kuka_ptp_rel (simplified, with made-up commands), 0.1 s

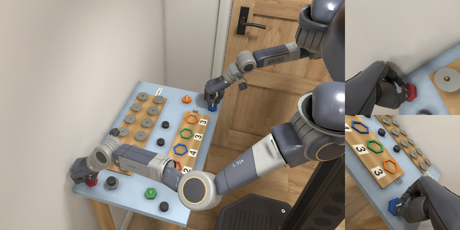R joints 103 52 -123 113 37 -44 8, 376 -248 30, 0 0 -100, 94 35 0, 0, tips 15 38 124, 16 56 126, 6 44 72, -10 40 64, -21 39 57. L joints 24 59 -67 38 40 -44 22, 708 247 30, 0 0 -100, -100 -7 0, 0, tips 15 -37 124, 17 -55 126, 6 -44 71, -10 -40 63, -21 -39 57. Torso joints 646. Base. Camera 257 710 935, 21 -67 -72, -95 -30 0

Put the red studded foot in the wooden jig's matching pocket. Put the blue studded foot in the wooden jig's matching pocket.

R: PTP_REL {A1 -0.90, A2 1.15, A3 0.21, A4 0.74, A5 -0.03, A6 -0.06, A7 1.59}
R: GRIP(0.2)
R: SET_middle({middle_x 0.0, middle_y 0.0, middle_z -1.3})
R: SET_ring({ring_x 0.0, ring_y 0.0, ring_z -2.2})
R: SET_little({little_x 0.0, little_y 1.0, little_z -1.2})
L: PTP_REL {A1 0.52, A2 0.07, A3 -0.09, A4 1.22, A5 -0.28, A6 -0.83, A7 0.43}
L: SET_thumb({thumb_x 0.1, thumb_y 1.0, thumb_z 0.6})
L: SET_index({index_x -0.5, index_y 1.8, index_z -0.8})
SET_torso({t1 1.4})
